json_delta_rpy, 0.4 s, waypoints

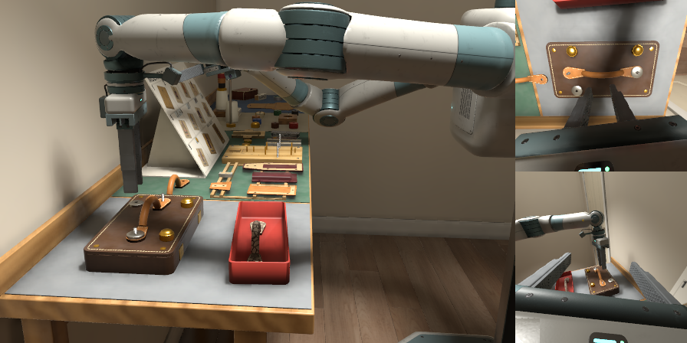R 711 -16 282, 24 97 -7, 93 -25 -26, 128. L 782 307 109, 0 0 -100, -16 99 0, 38. Base. Camera 456 1162 398, 11 -95 -29, -99 -11 0

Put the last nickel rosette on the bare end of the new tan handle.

{"right": {"position": {"x": -0.1, "y": -0.6, "z": 0.1}, "rotation": {"roll": 0.0, "pitch": -0.1, "yaw": 0.0}}, "left": {"position": {"x": 22.4, "y": -66.5, "z": -37.7}, "rotation": {"roll": -0.3, "pitch": -0.3, "yaw": 45.6}}, "base": {"forward": 0.1, "left": 0.0, "turn_left": 0.0}}
